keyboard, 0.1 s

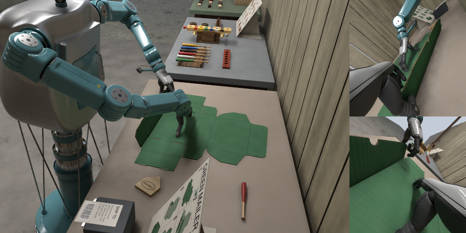R 57 781 1160, 2 100 2, 30 -3 95, 96, tips 15 -37 105, 21 129 107, 4 131 107. L -12 741 1348, 16 97 -16, -60 23 77, 28, tips 16 -17 107, 16 -77 107, 6 -43 75. Base. Camera 777, 1 53 85, 100 -3 0

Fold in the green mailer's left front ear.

L> d3 r2 s2 i1 e3 l1
